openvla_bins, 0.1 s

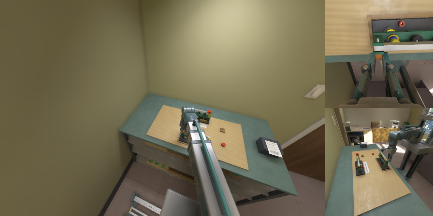R 162 188 840, 0 73 68, 93 24 -26, 14. Base. Camera 844, 0 -73 -68

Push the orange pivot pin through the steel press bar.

128 128 128 128 128 128 66 128 128 128
